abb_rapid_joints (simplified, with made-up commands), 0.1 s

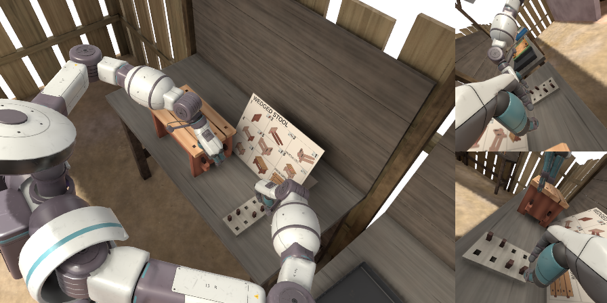R joints 90 52 -97 95 110 -45 -56, 660 -179 87, 1 0 -100, 11 99 0, 9, tips 21 37 153, 23 79 155, 8 54 93. L joints 94 50 -91 118 84 -47 -22, 583 46 211, 16 1 -99, -8 100 -1, 9, tips 22 -37 153, 23 -79 155, 8 -55 93. Torso joints 530. Base. Camera 123 -634 1323, 37 48 -79, 79 -62 0
T_ROB_R: MoveAbsJ [90.0,52.0,-97.0,94.5,110.0,-45.5,-56.1], v10, fine, tool0;
T_ROB_R: g_MoveTo 8.5;
T_ROB_R: Set_thumb [21.4,37.3,153.4];
T_ROB_R: Set_index [23.3,78.6,155.1];
T_ROB_R: Set_middle [8.1,53.9,92.7];
T_ROB_L: MoveAbsJ [94.2,50.1,-90.8,117.8,83.8,-47.0,-21.9], v10, fine, tool0;
T_ROB_L: g_MoveTo 9.0;
T_ROB_L: Set_thumb [21.5,-37.3,153.5];
T_ROB_L: Set_index [23.4,-78.8,155.1];
T_ROB_L: Set_middle [8.1,-54.6,92.8];
Set_torso [529.7];
Set_base [0.0,0.0,0.0];

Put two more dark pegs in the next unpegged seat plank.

T_ROB_R: MoveAbsJ [90.0,51.9,-97.2,94.5,109.8,-45.3,-56.0], v10, fine, tool0;
T_ROB_R: Set_thumb [21.8,37.6,153.5];
T_ROB_R: Set_index [23.2,78.8,155.1];
T_ROB_R: Set_middle [8.0,53.9,92.9];
T_ROB_L: MoveAbsJ [91.8,45.1,-92.3,117.1,75.3,-44.8,-15.2], v400, fine, tool0;
T_ROB_L: g_MoveTo 8.7;
T_ROB_L: Set_thumb [21.5,-37.1,153.5];
T_ROB_L: Set_index [23.1,-79.1,155.0];
T_ROB_L: Set_middle [8.0,-54.6,93.0];
Set_base [0.0,-0.1,0.0];
